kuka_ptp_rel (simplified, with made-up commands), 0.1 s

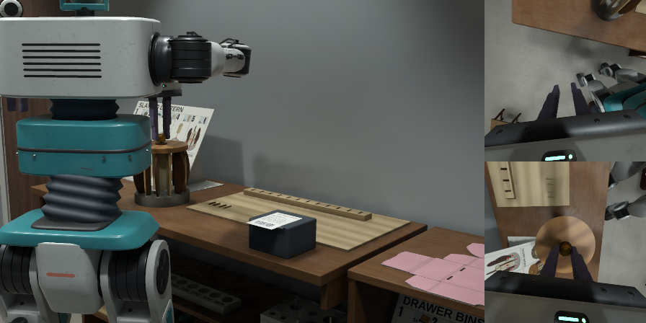R joints 88 13 -84 73 86 -95 -166, 521 -39 204, 0 0 -100, -72 69 0, 29. L joints 113 76 -87 132 112 -105 44, 299 300 308, 0 0 -100, -26 -97 0, 30. Torso joints 402. Base. Camera -1257 -539 482, 97 14 -19, 14 -99 0

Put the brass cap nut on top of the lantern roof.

R: PTP_REL {A1 -0.34, A2 -0.16, A3 0.53, A4 -0.03, A5 -0.47, A6 -0.32, A7 12.06}
R: GRIP(0.4)
